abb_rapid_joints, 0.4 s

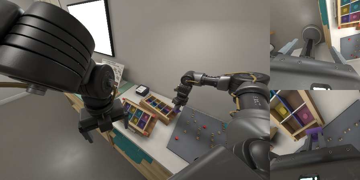R joints 96 70 -112 93 -74 1 115, 445 -550 976, 0 0 -100, -3 -100 0, 20. L joints 137 -1 -96 121 -57 36 -140, 316 -20 1240, 0 0 -100, 0 -100 0, 110. Torso joints 835. Base. Camera 129 -36 1545, 73 -32 -60, -40 -91 0
T_ROB_R: MoveAbsJ [96.2,69.8,-111.8,93.4,-74.2,1.1,114.9], vmax, fine, tool0;
T_ROB_R: g_MoveTo 20.2;
T_ROB_L: MoveAbsJ [137.0,-1.0,-95.7,120.5,-57.0,36.1,-139.9], vmax, fine, tool0;
T_ROB_L: g_MoveTo 110.0;
Set_torso [835.1];
Set_base [0.0,0.0,0.0];

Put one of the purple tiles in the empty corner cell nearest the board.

T_ROB_R: MoveAbsJ [93.6,60.4,-110.6,95.2,-72.3,0.3,107.6], vmax, fine, tool0;
T_ROB_R: g_MoveTo 0.0;
